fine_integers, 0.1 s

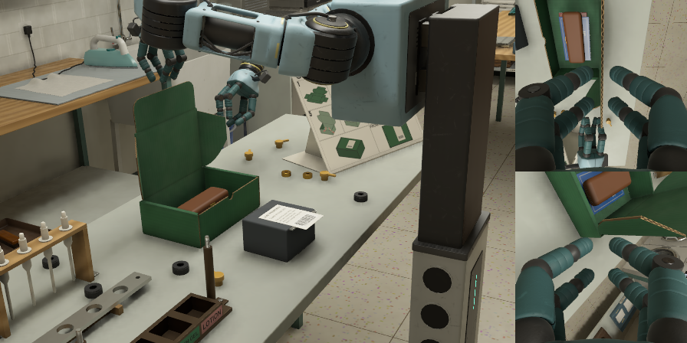R 491 -109 185, 4 71 -71, 40 64 66, 15, tips 19 -15 131, 19 15 131, -19 16 131, -19 -15 131. L 527 104 341, 0 0 -100, 100 -4 0, 15, tips 19 16 131, 19 -15 131, -19 -15 131, -19 16 131. Base. Camera -383 1258 662, 47 -81 -36, -87 -49 -4
49149,-10940,18450,-5928,-27302,-11416,1470,1856,-1540,13136,1857,1550,13120,-1857,1551,13121,-1857,-1535,13120,52681,10386,34107,22608,21785,-30,1491,1874,1564,13098,1857,-1546,13116,-1857,-1504,13087,-1857,1551,13117,0,0,0

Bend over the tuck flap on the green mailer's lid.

49152,-10948,18441,-5928,-27300,-11414,1457,1856,-1543,13139,1857,1579,13129,-1857,1550,13147,-1857,-1541,13157,52695,10330,33345,22612,21786,-29,488,1874,1071,13098,1857,-1048,13115,-1857,-1105,13086,-1857,1054,13117,0,-15,-1
